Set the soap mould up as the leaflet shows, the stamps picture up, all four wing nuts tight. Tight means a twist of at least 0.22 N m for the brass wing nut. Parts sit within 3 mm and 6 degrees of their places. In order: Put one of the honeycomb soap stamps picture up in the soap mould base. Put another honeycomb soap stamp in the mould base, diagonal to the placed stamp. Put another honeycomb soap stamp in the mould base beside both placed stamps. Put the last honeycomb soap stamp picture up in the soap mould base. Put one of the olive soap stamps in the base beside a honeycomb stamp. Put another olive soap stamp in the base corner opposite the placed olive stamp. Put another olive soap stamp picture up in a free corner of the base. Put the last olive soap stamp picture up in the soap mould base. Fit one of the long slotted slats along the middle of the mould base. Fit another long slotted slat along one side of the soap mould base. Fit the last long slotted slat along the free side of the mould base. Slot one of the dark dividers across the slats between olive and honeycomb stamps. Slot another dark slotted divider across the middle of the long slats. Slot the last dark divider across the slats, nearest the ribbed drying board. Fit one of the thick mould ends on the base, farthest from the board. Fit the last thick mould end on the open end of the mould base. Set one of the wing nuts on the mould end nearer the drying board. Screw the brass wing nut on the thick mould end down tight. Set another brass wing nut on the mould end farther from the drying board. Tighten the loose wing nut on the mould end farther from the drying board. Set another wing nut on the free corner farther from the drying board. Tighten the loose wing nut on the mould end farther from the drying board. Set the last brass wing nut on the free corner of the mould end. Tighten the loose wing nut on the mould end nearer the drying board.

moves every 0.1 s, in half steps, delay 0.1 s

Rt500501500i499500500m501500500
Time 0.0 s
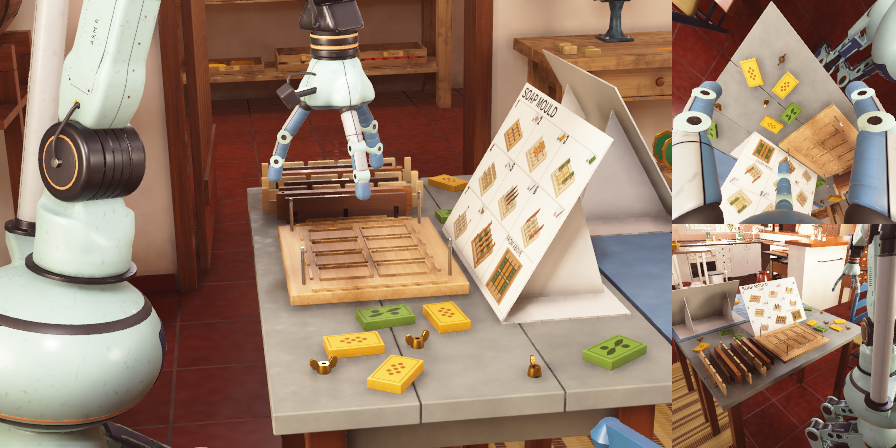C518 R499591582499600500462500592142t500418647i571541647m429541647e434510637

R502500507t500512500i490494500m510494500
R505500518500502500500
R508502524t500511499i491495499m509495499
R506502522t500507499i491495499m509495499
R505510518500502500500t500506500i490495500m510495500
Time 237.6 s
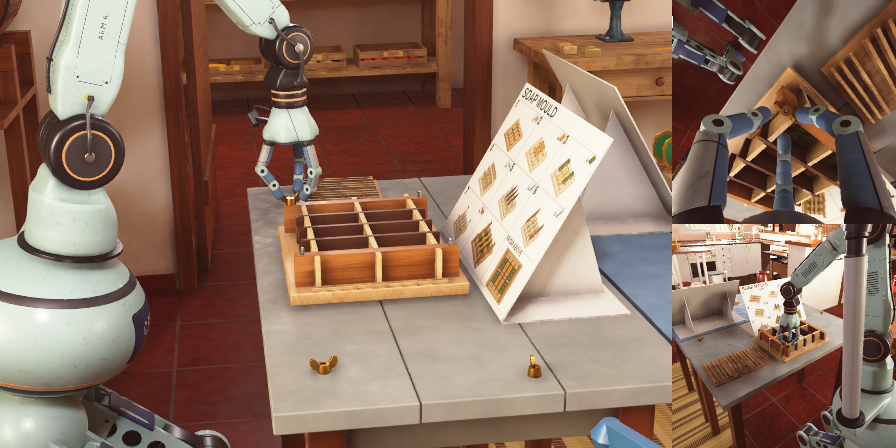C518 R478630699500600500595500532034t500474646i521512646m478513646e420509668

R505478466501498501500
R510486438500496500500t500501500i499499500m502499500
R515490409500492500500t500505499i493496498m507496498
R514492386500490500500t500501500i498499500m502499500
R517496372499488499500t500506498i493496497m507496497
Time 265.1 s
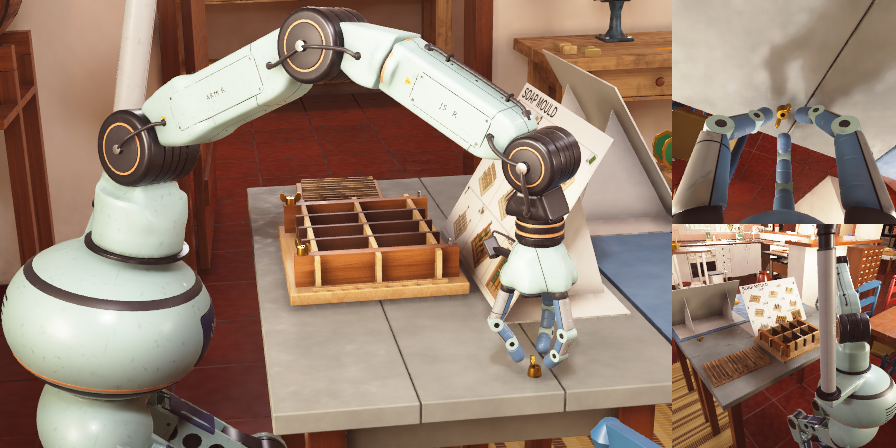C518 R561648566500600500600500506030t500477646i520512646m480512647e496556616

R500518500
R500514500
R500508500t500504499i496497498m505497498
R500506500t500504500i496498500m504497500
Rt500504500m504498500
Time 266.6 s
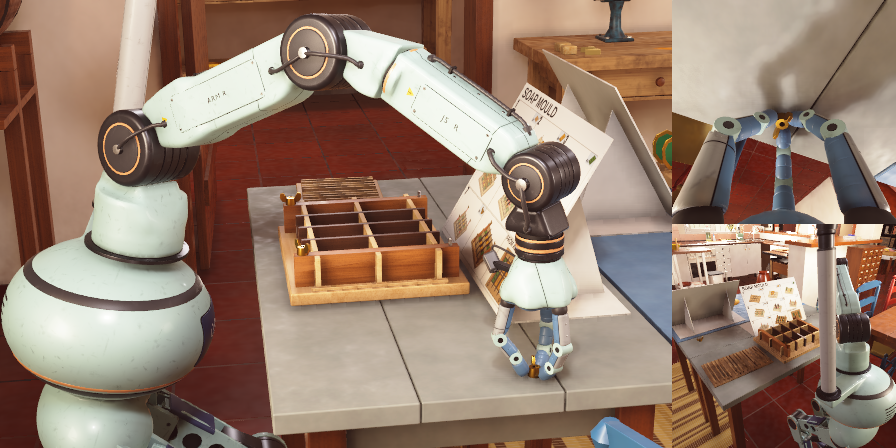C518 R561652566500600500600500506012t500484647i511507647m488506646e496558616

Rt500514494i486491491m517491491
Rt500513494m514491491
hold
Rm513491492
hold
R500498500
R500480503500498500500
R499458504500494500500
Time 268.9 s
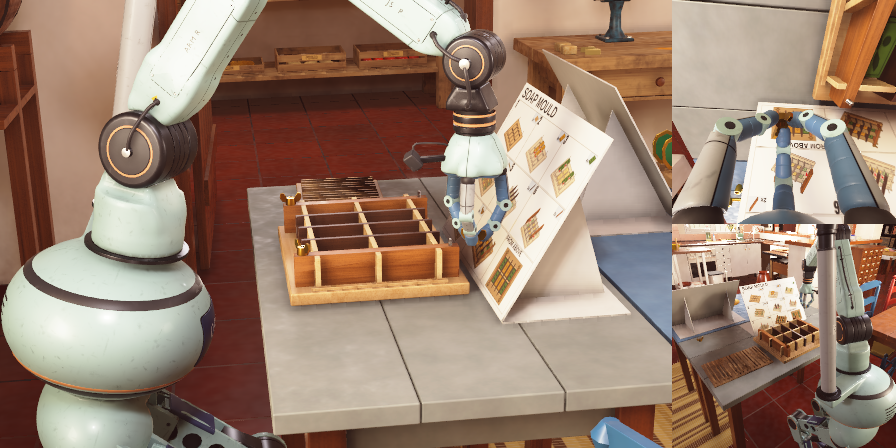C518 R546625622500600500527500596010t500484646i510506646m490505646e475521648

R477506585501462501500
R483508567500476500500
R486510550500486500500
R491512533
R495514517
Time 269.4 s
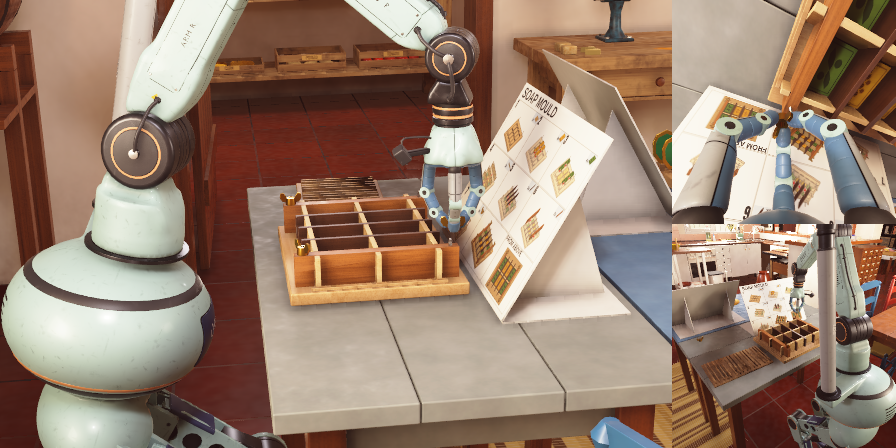C518 R541627642500600499501501600010t500484646i510506646m490505646e469517656

R499510504
hold
hold
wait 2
R499500501499500501500i489489492
R499502504496500502500
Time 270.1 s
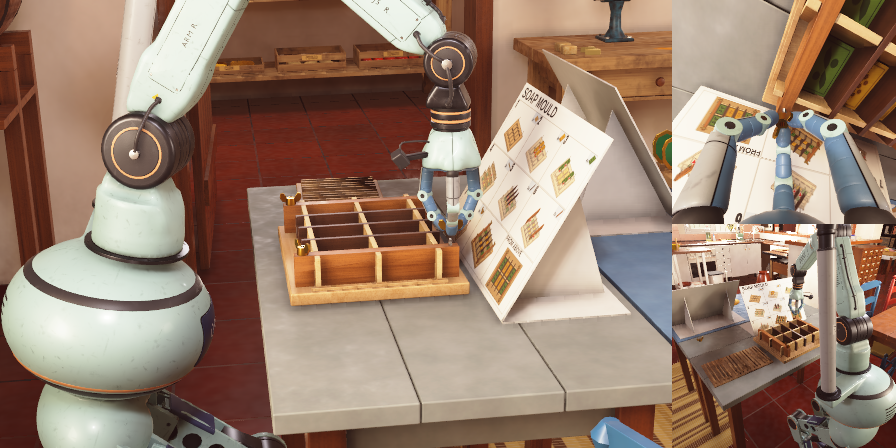C518 R540629643500600500501500600010t500484646i510506646m489505646e469517657

R502504504496500502500
R500506503m511490493
R500508500
R500510500
R500510500
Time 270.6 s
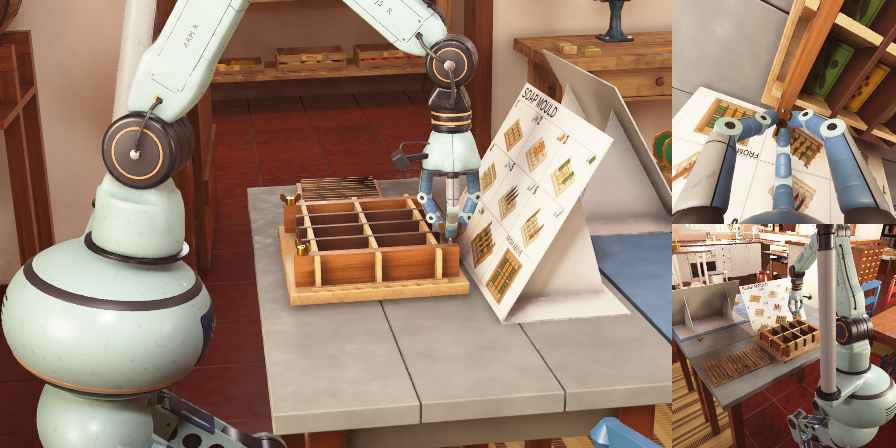C518 R540630643499600497501503600010t500484647i511506646m490505646e470518657

R500510500
R500510500
R500510500
R499496499
R499492499
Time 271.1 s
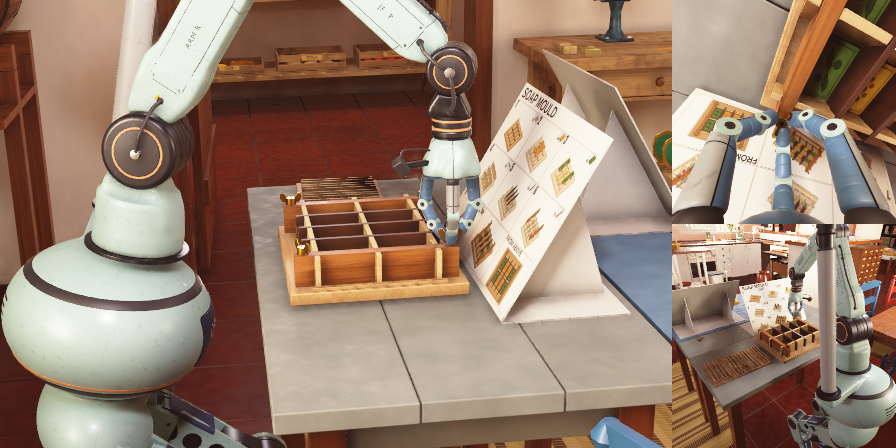C518 R540632643499600497501503600010t500484647i510506646m490505646e472518657

Rt500514493
hold
hold
hold
hold
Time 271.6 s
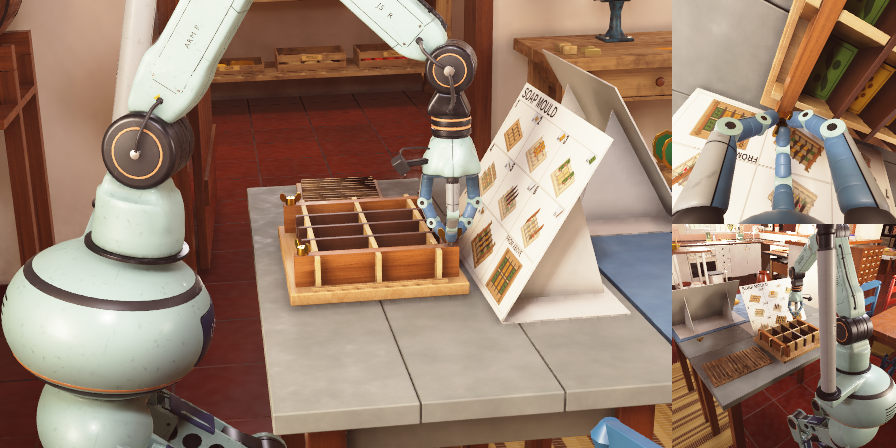C518 R540632643499600498501503600009t500485647i510506646m490504646e471518657

R499502499
R500504497
R501504499
R500504500
hold
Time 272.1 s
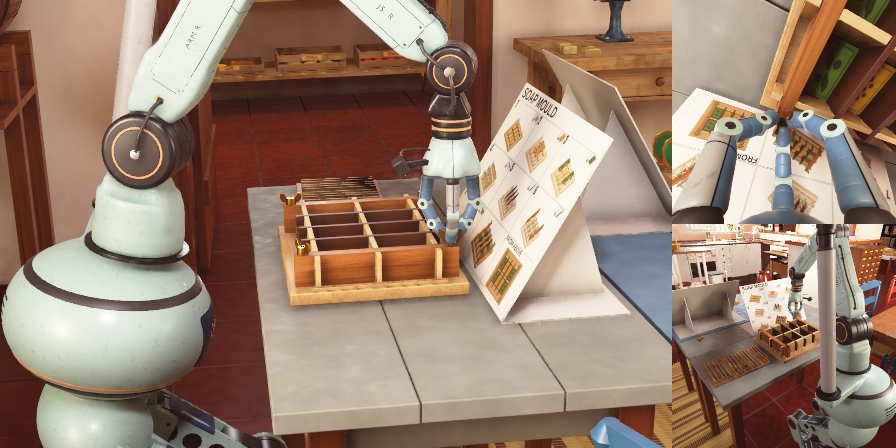C518 R540632643499600498501502600009t500485646i510506646m490504646e471518657

R499502501
R497502500t500513493i490489493
R497502500
R496502499
R497504497
R498502496
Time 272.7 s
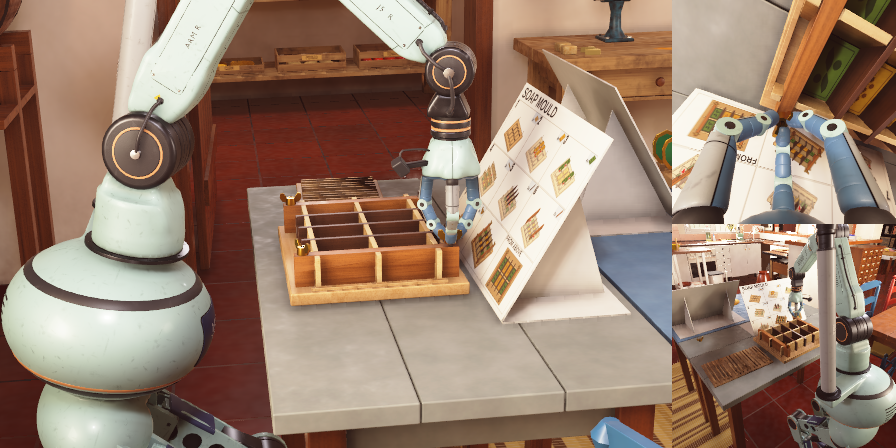C518 R540633643499600497501503600009t500485646i510506646m489504646e471518657

R500502497
hold
R499504499
hold
hold
hold
R500500500
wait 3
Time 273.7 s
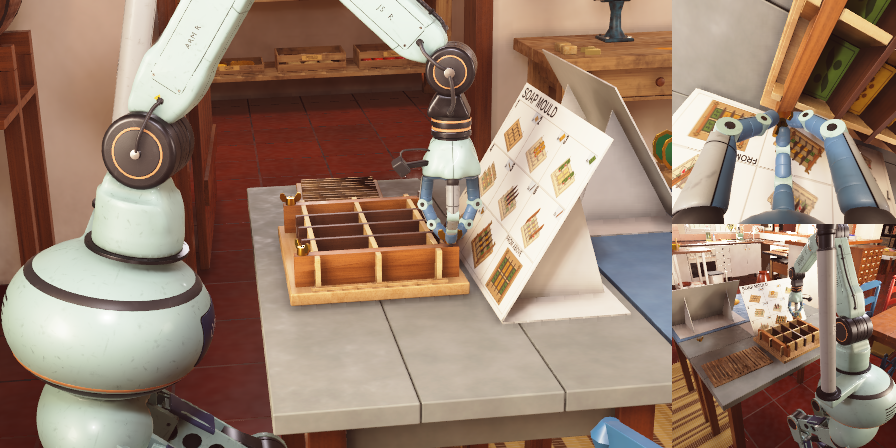C518 R540633643499600497501503600009t500485646i510506646m490504646e471518657

R500500500i491488493
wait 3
Rt500510496i493492495m508493495
Rt500503499i498497499m503498499
Rt500499500i501501500m499501500
Rt500497500i503502500m497502500
Rt500495500i504502500m495502500
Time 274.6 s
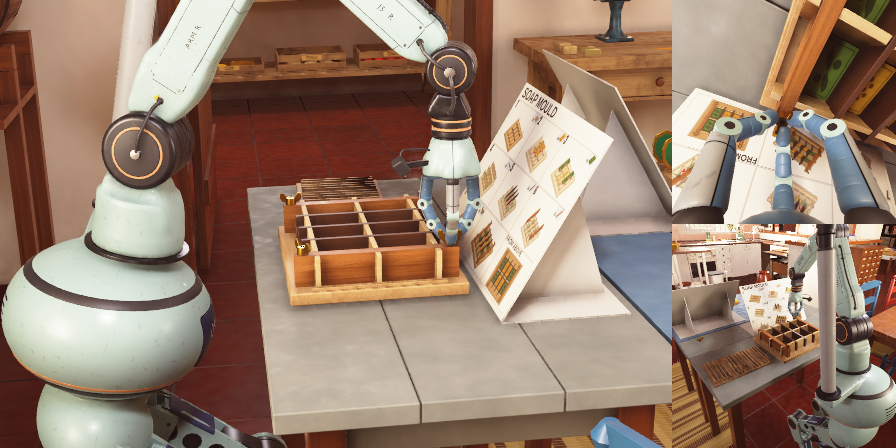C518 R540632643499600497501503600011t500484647i511507646m489505647e471518657

Rt500485500i515508500m484509500
Rt500488500m486509500
Rt500493500i510506500m490507500
Ri504502500m497503500
hold
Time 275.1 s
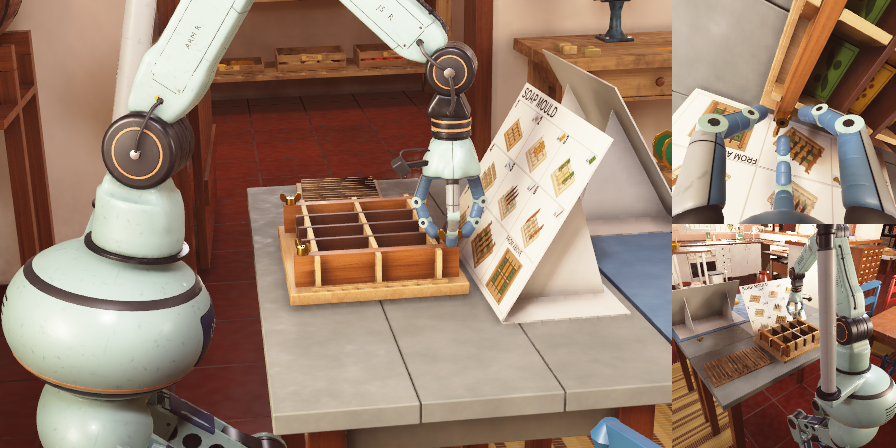C518 R540633643499600497501503600042t500470647i524514646m475514647e472518657

R497500503
R483498517501500499500
R470496532504500498500
R474494539504500498500
R488498538
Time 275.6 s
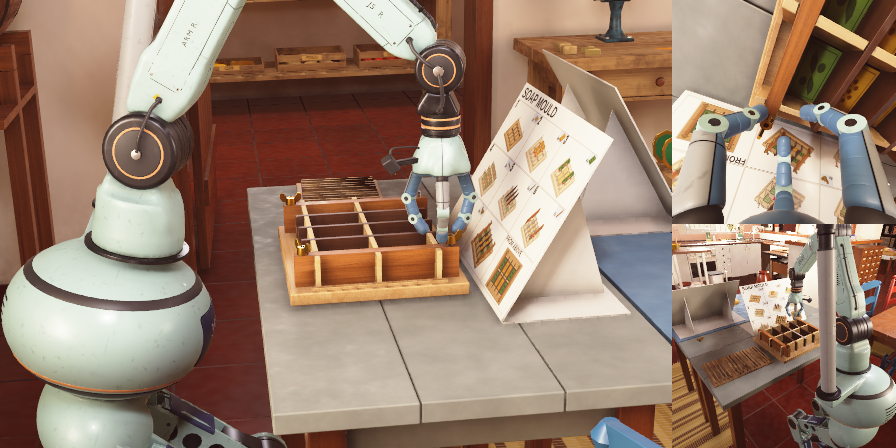C518 R536632648500600499501501600042t500471647i525515646m475515647e468517658

R508500535
R522500529
R533500515
R540502502
R535502484t500502499
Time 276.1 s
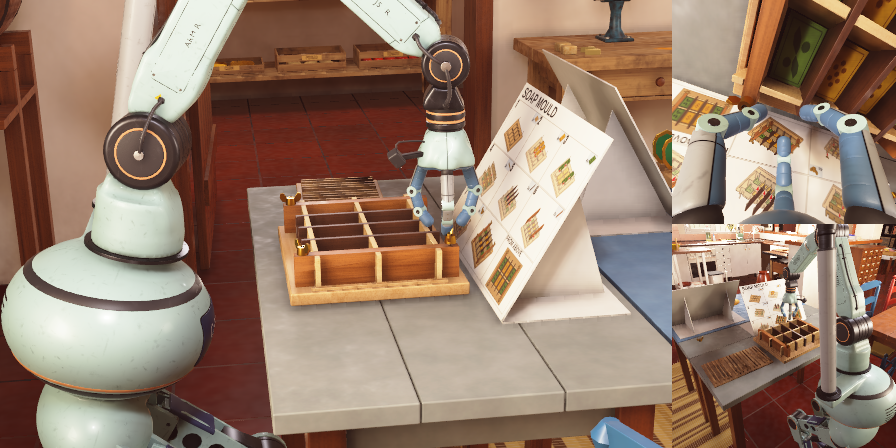C518 R540632655500600499501501600043t500470647i525515646m475515647e470517660

R526502470
R508502463
R491500463t500497501
R472500474t500495502
R461502485t500494502
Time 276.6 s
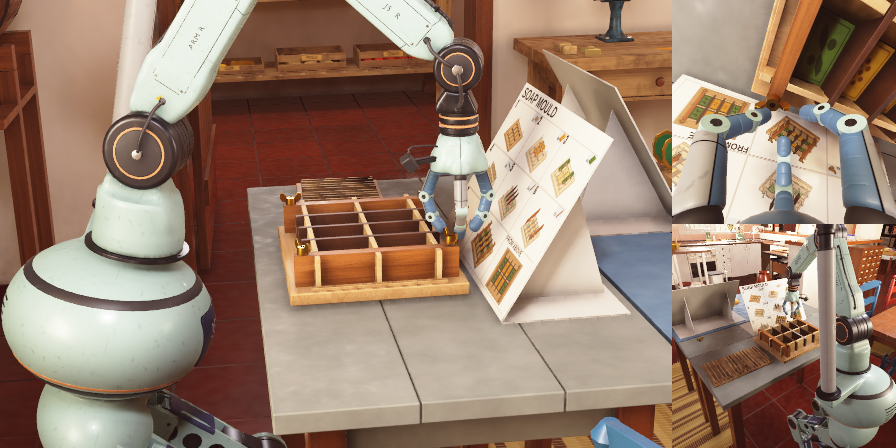C518 R543632648500600500501500600040t500475645i525515646m475515647e473519658

R458502504t500495502
R462502519
R478500532
R497500535
R515500531t500504499
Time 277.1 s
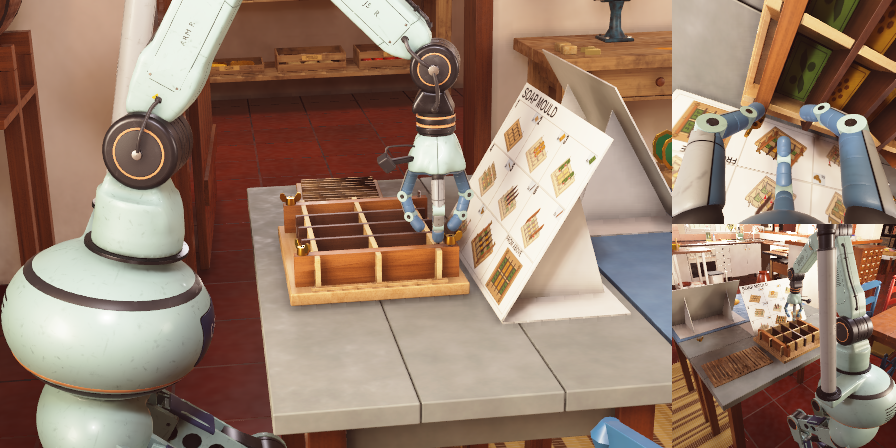C518 R536632651500600500501500600045t500466648i525515646m475515647e467516659

R529500525t500505498
R538500509t500506498
R539500493t500506498
R531500477
R517502464
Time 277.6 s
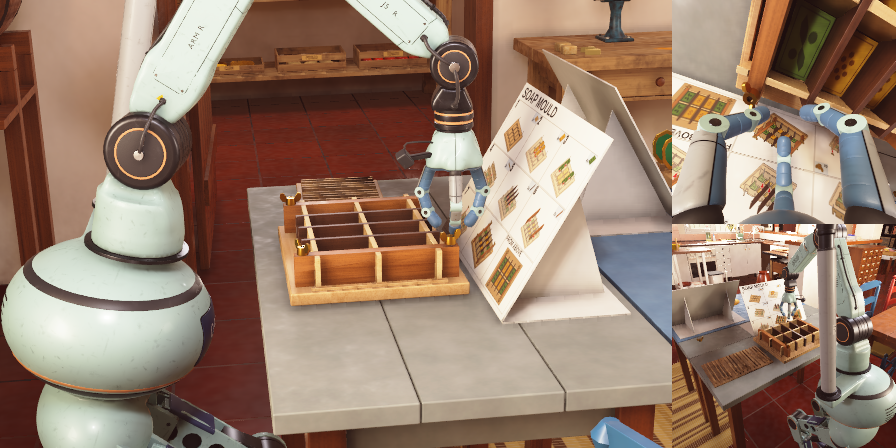C518 R543632654500600500501500600040t500474645i525515646m475515647e472519660

R498502462t500498501
R481502468t500496501
R467502480t500494502
R459502494t500492502
R459504511t500492503
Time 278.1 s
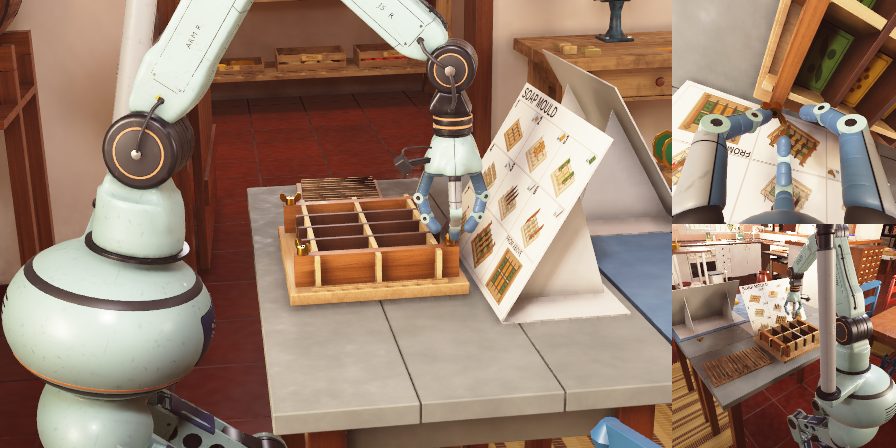C518 R541632647501600500501500600039t500475645i525515646m475515647e471518657

R467504526
R485502536
R505500538t500503499
R523500528t500504499
R534500516t500506499
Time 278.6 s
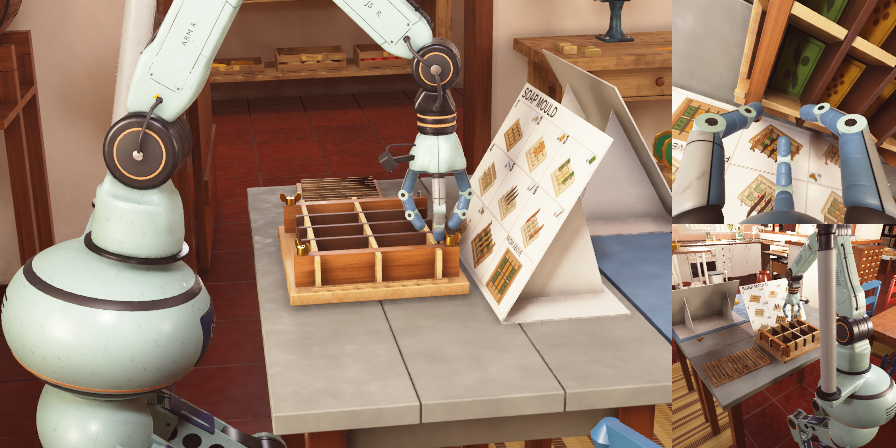C518 R537632654500600499501501600046t500465648i525515646m475515647e468516659

R538500500t500506499
R536500485t500505499
R526500470
R510502463
R489502465t500497500
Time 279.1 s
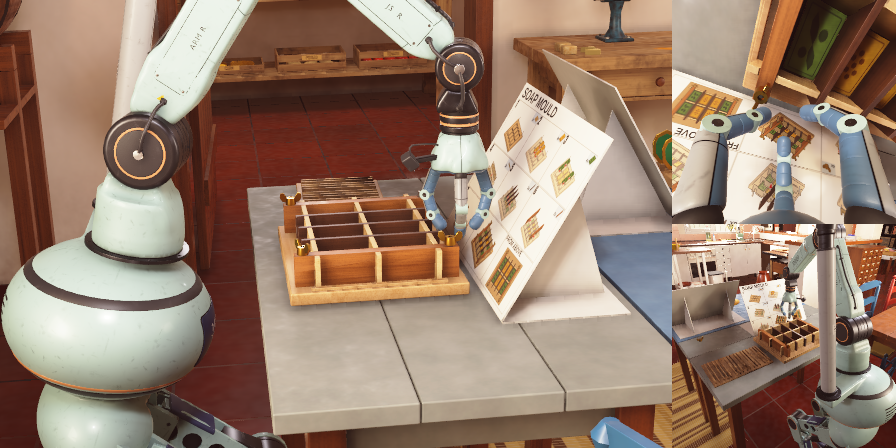C518 R545632651500600500501500600039t500476646i525515646m475515647e473519659

R474502472t500495501
R461502485t500494501
R456502503t500494502
R462502519t500496501
R478500532
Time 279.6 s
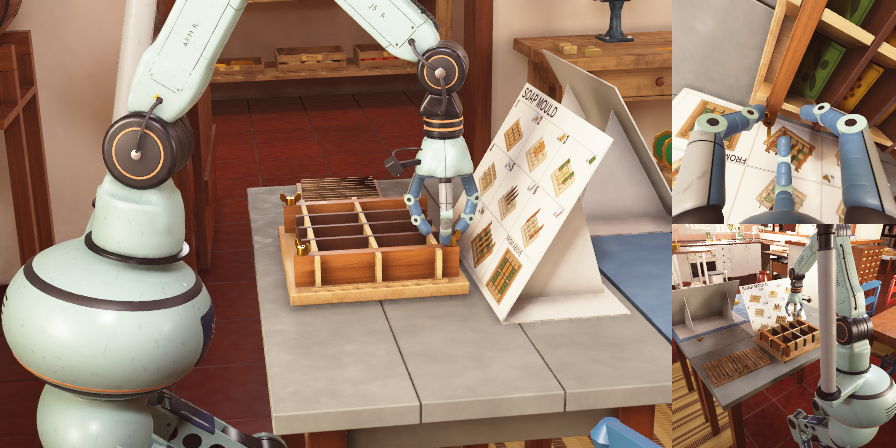C518 R537633647500600500501500600044t500468647i525515646m475515647e469517658

R497502535
R515500534t500504499
R527500523t500505499
R537500510t500506499
R538502492t500506499
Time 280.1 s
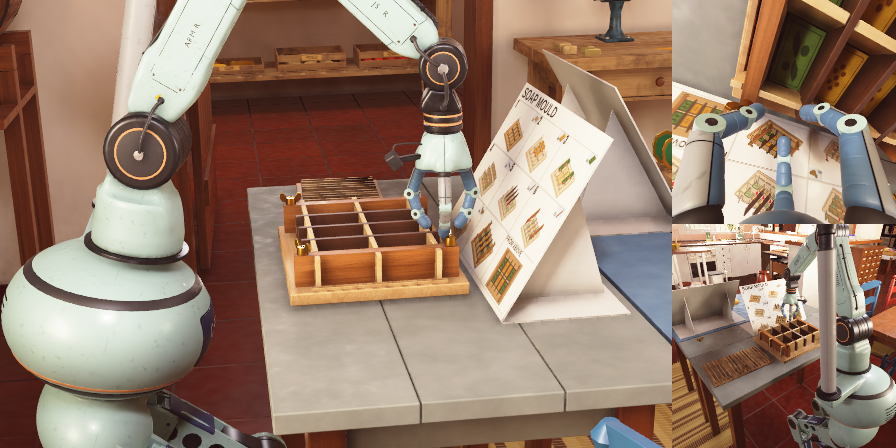C518 R539633655500600499501501600044t500468647i525515646m475515647e469517660

R533500477
R516502466
R499502463t500498501
R481502471t500496501
R471500478t500499502i496498500m504498500
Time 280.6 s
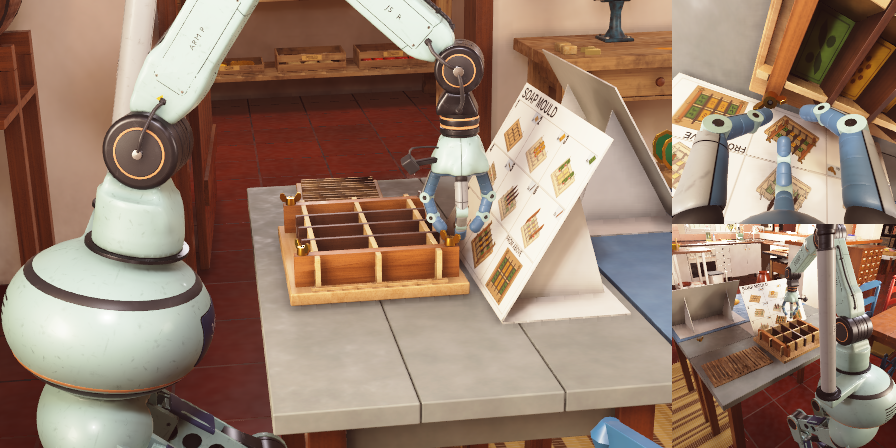C518 R544633649500600500501500600038t500477645i525515646m475515647e474520658

R482498478t500500501i496498499m504498499
R499498477t500504499i492495497m509495497
R505498483t500508497i488493495m512493495
Rt500509496i489493495m511493495
R500500500t500508497i491495496m509495496
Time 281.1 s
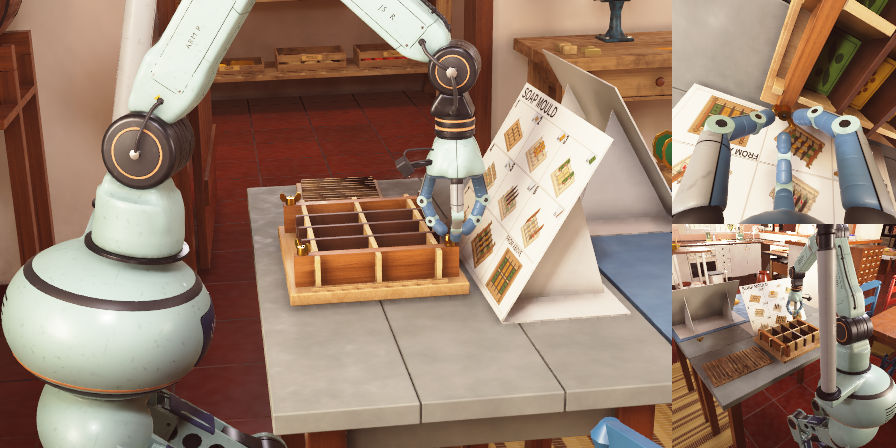C518 R542632644500600500501500600020t500482644i516509643m485509643e472519656

Rt500497503i503502504m497502504
Rt500495503i505503504m495503504
Rt500499501i499500501m500500501
Rt500509496i489494494m511493494
Ri488493494m512493494
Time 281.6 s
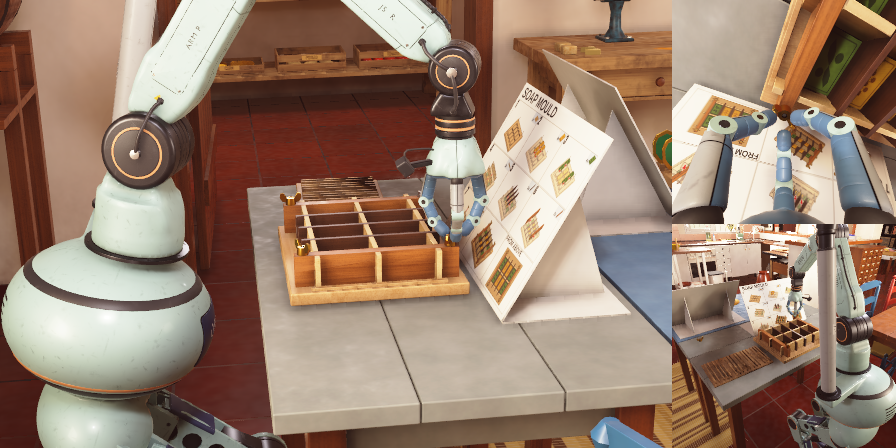C518 R542632644500600500501500600016t500483645i514508644m487508644e472519656

Rt500497502i503502502m497502502
Rt500492505i506503504m490506506
Ri507504504m487508507
Rm494504503
Ri501501501m498501501
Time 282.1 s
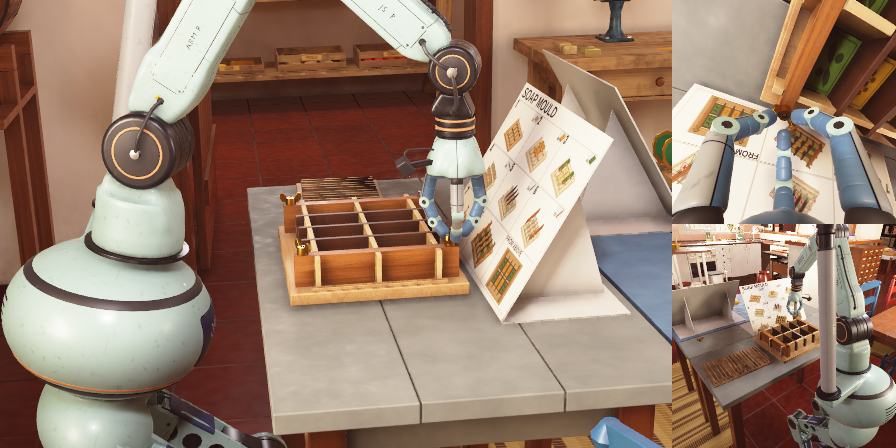C518 R542632644500600500501500600021t500482647i517509647m484509647e472519656

hold
R500500500500506500500i499500500
R501500499500542500500
R503500494501580501500
R501500493501602501500
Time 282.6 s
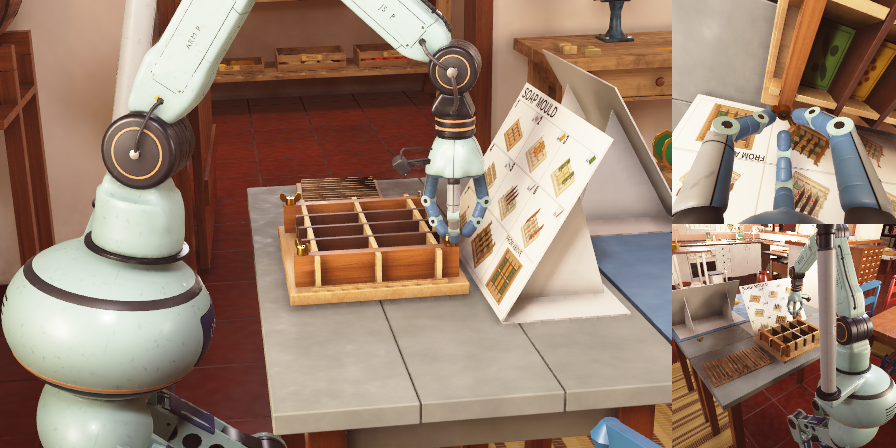C518 R542632643500600500522500597022t500481647i517510647m483510647e472519656

R498500490500610500500
R496500490500614500500i499499499
R496500493500610500500
R494500494501612501500
R491500495501614501500t500499499
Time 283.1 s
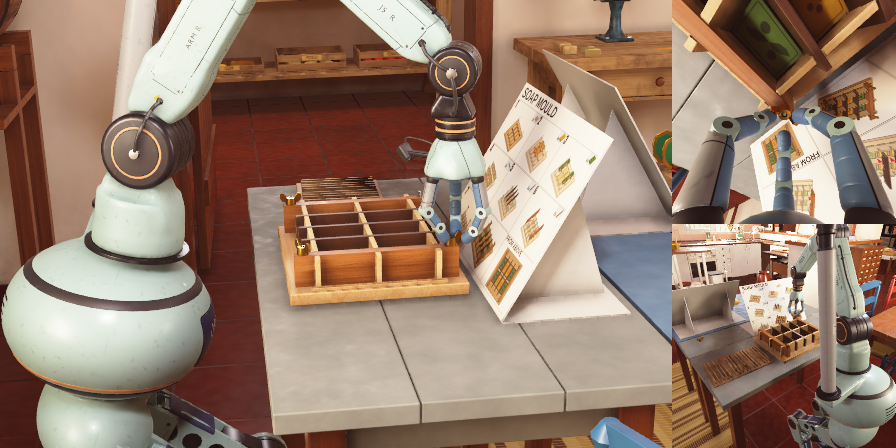C518 R542632641500600500595500532022t500482647i517510647m483510647e472519656

R491500495500612500500
R491500497500612500500
R492500500500610500500t500499500
R492500500500610500500i497500499
R493500502500592500500
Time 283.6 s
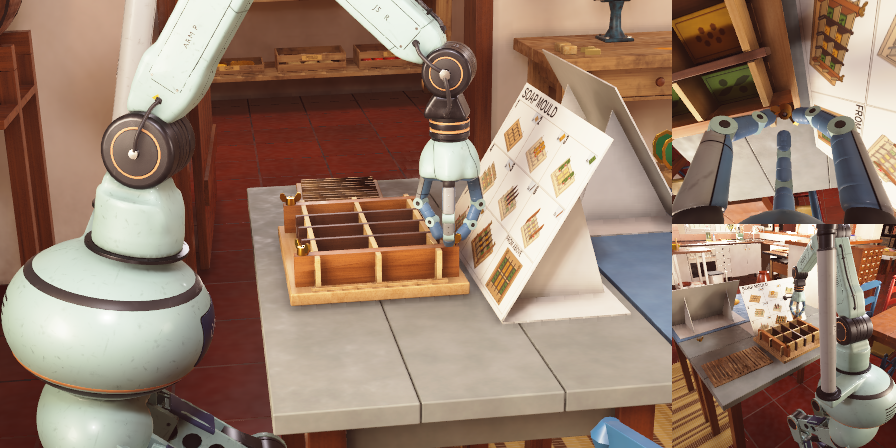C518 R539632640500600500575500433023t500481646i518509647m483510647e471518656

R494498503501574501500t500500501
R496498504501564501500t500499500m502499499
R497500503500564500500t500503499i493497497m506497497
R497500503500564500500t500505498i491496496m508495496
R496500504500562500500t500503499i494498498m504498498
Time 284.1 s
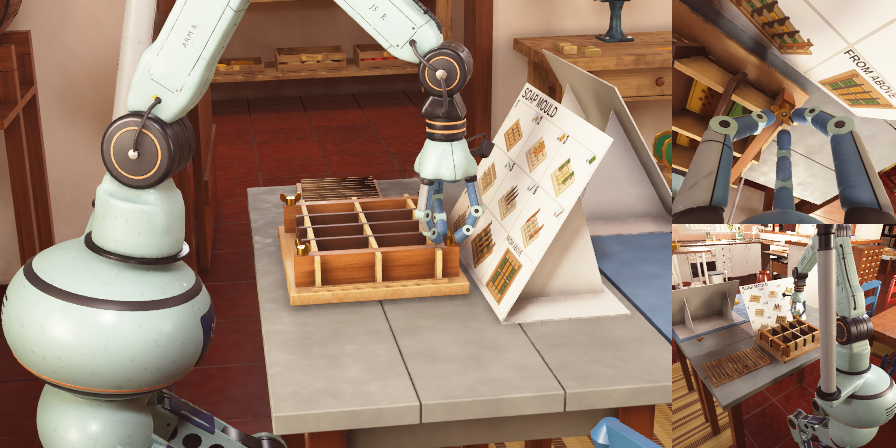C518 R538632641500600500516500401020t500481646i517509646m486508645e470517656

R496500504500564500500t500501500i496499499m501500500
R496498504500564500500
R497498506500562500500
R499500504500562500500t500499500i496500499m498501501
R500500506500564500500i497500499
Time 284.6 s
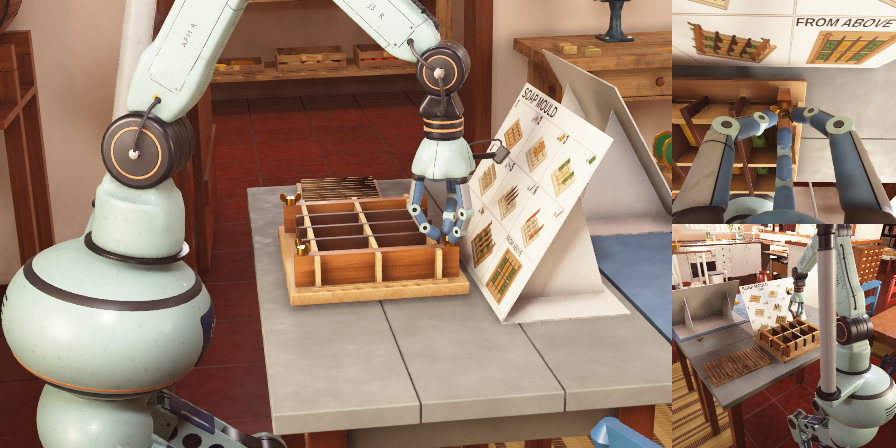C518 R538632643500600500458500409017t500483646i518508647m489507644e469517656

R500500506500564500500t500498500i497501499m498501501
R502500504500564500500m498501501
R503500503501560501500t500498501i496501499
R503500503501540501500i495501498
Rt500501500i492500497m502499499
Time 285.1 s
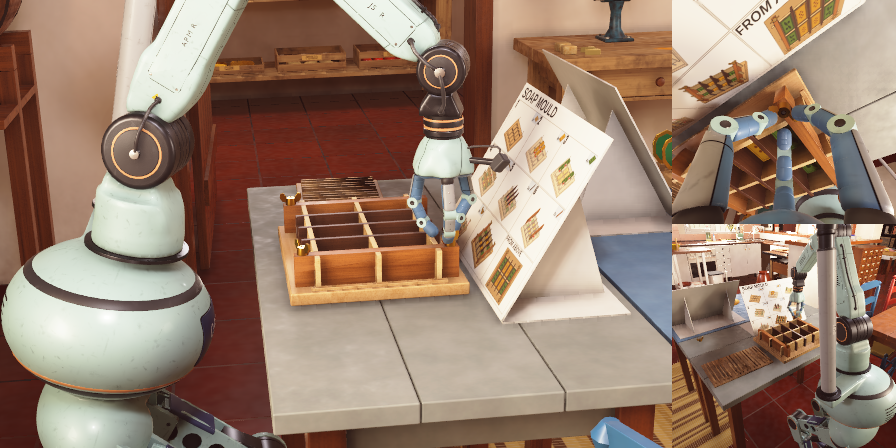C518 R538632644499600500416500446020t500483645i520507647m486508646e469517657

hold
Rt500499500i492500498
R501500496499502499500m500499500
R503500497499514499500
R503500500500526500500i492500498
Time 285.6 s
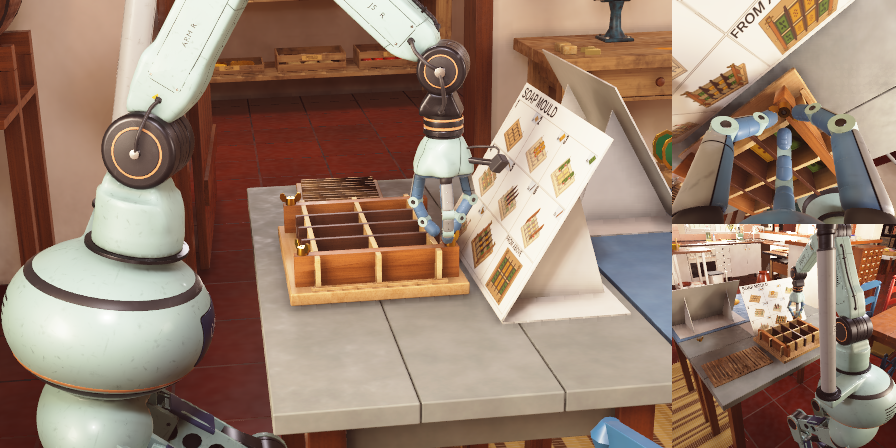C518 R538632644500600500414500449019t500483645i521507647m488507645e469517657

R504500498500532500500t500501500i491500497m501500499
R504500498500534500500
R504500498500534500500
R503500497500530500500
R501500499500498500500
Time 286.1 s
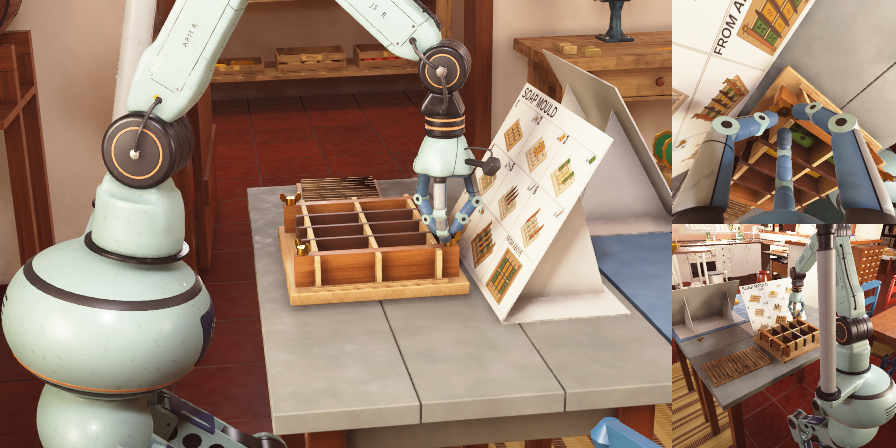C518 R538632645499600500403499476019t500484645i522507647m489507644e469517657

R500500497
hold
hold
hold
R500500500500514500500
R501500501500526500500
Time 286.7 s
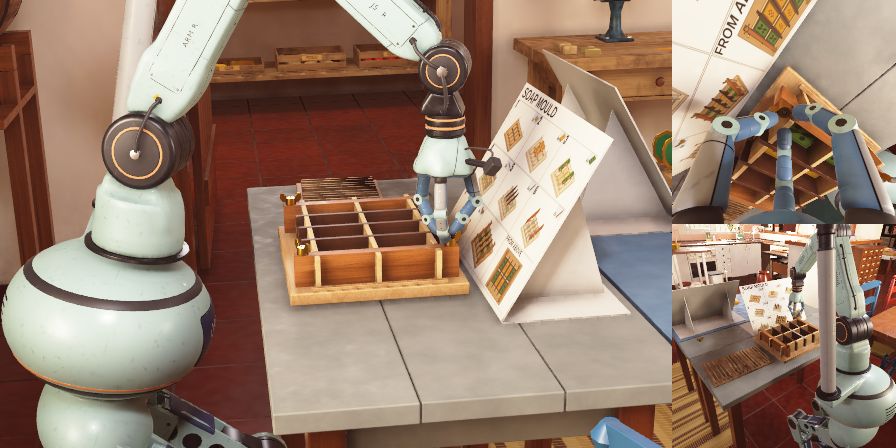C518 R538632645500600500404500472018t500484645i521507647m489507644e470517657

R501500499500520500500
hold
R500500500500500500500
R500500500500498500500
hold
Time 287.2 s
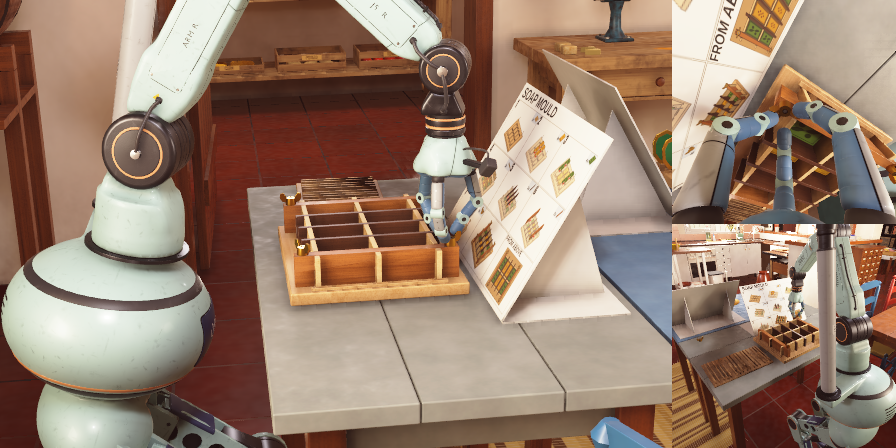C518 R538632646499600500402499482020t500484645i524506647m489507644e470517657

hold
hold
R497500497500478500500t500499500i490498497
R496500496500454500500t500497501i492499498m498501501
R496500496500450500500t500494501i497502499m493504502
R496500499500456500500t500492501i501504499m490505502
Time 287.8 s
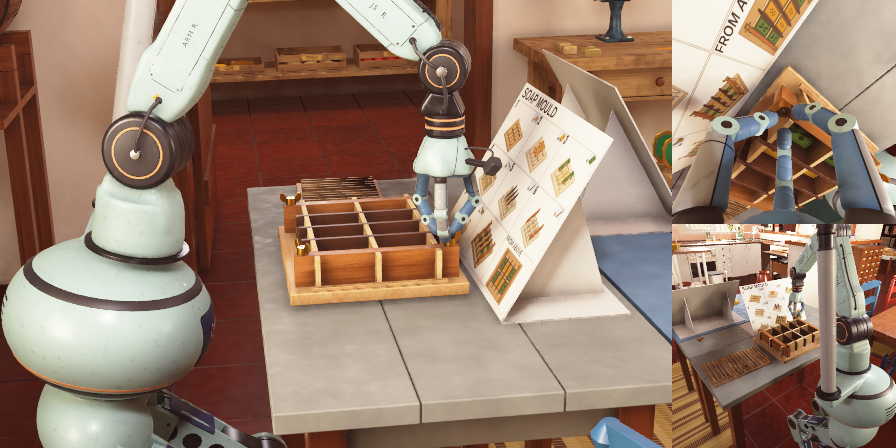C518 R538632645499600500406499465019t500483645i521507647m488507644e469517657

R497498500500468500500i502505500m491505502
R499496499500478500500i502506500
R499494499i501504500
R500492500500496500500i500501500
hold
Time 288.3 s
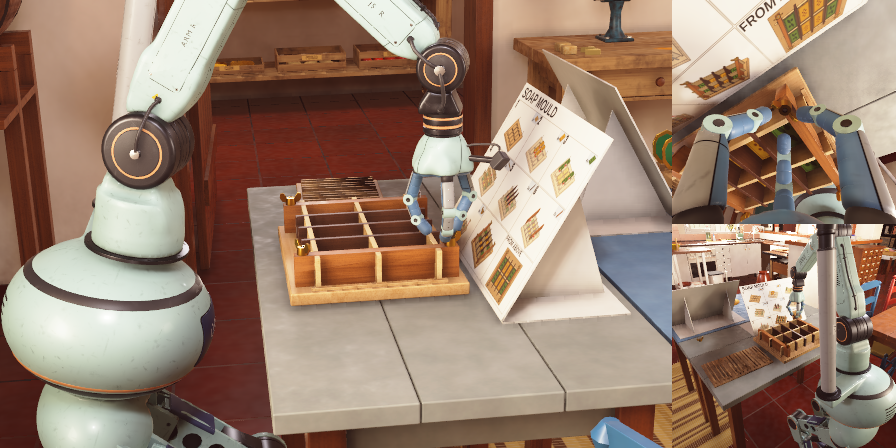C518 R537631645499600500419499442034t500475646i522513646m478512647e469517657

hold
hold
R500484500t500498500i502501500m498501500
R500470500
R502470510500496500500
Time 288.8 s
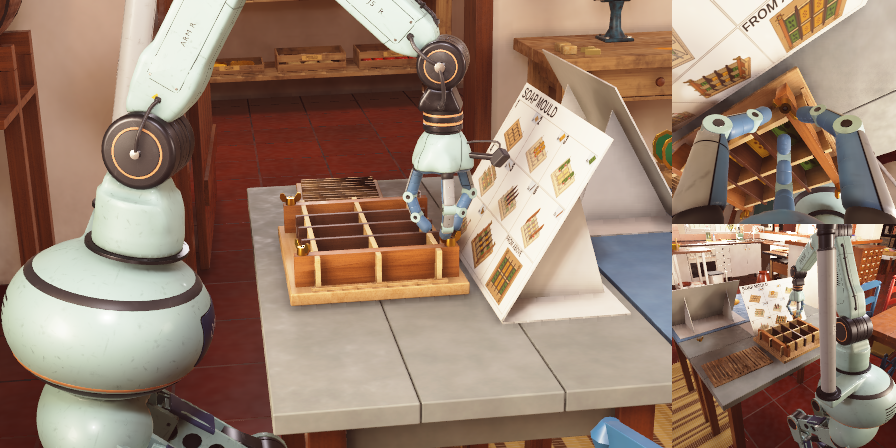C518 R537629645499600500419499441034t500475646i522513646m478513647e468516657

R506478520500488500500t500501500i499500500m501500500
R511486535500472500500t500504499i495497498m506497498
R513490548500458500500t500503500i497498500m503498500
R514494558500444500500t500503499i496497498m505497498
R516498559501436499500t500500501i500500501m500500501
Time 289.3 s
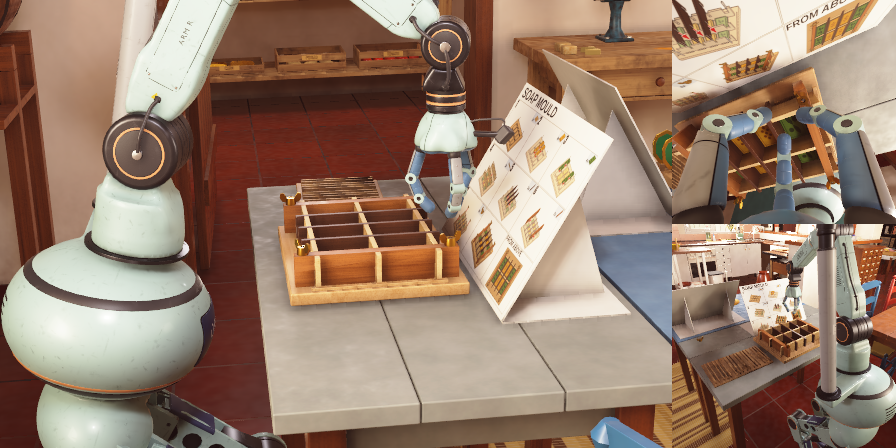C518 R539624652499600499433499426031t500476646i520512645m480512646e466515659

R516502556501440499500t500503499i496498499m504497498
R513504551501450499500t500498501i502501501m498501501
R510506539500462500500t500500501i501501501
R509508528500474500500t500499501i502501501
R505506515503486500500
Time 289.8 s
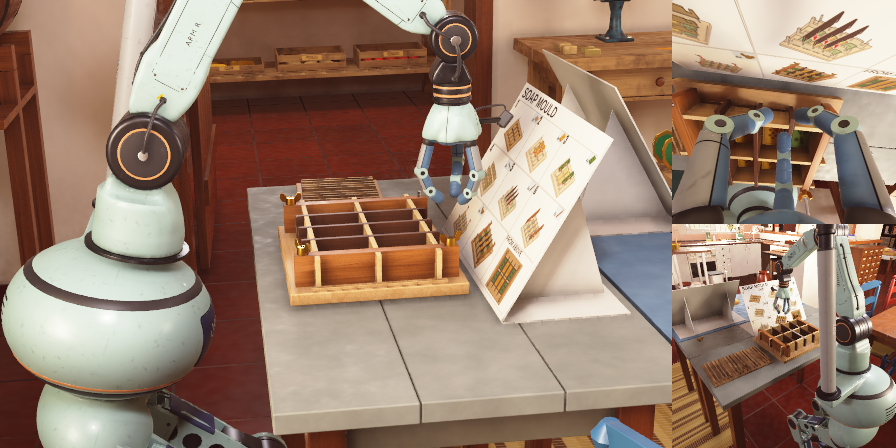C518 R543624666500600499476499403029t500476646i520511646m481511646e468517663

hold
R500500500500500500500
hold
R500502500
hold
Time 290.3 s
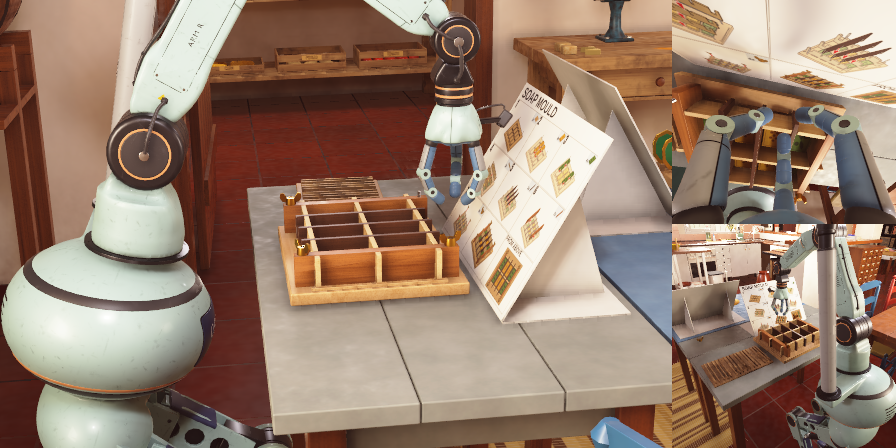C518 R544625668500600500482500402031t500477647i520512646m480512646e469517663

B500503500
B500508500
B500515500
B500521500
B500526500
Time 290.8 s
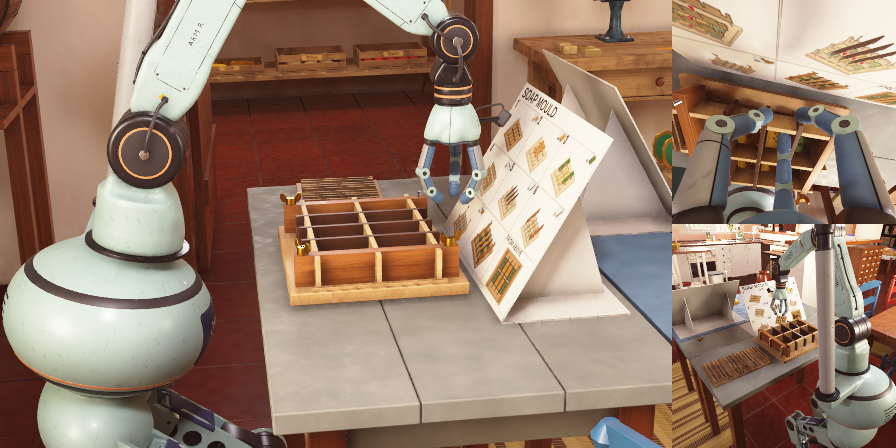C518 R543625671500600500482500402031t500477647i520512646m480512646e469517666

B500529501
B500531501
B500534500
B500535500
B500535500
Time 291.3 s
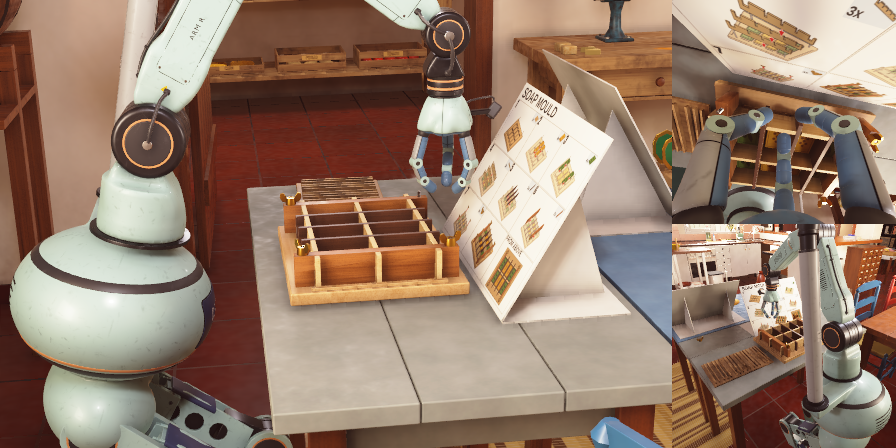C518 R541625687500600500482500402031t500477647i520512646m480512646e467517682

B500534500
B500533500
B500529501
B500525501
B500519500
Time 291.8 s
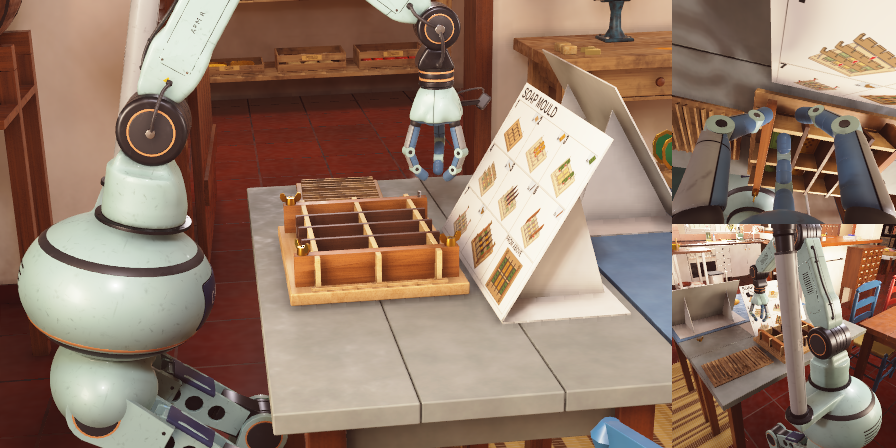C518 R539625705500600500482500402031t500477647i520512646m480512646e465517700

B500514500
B500509500
hold
hold
hold
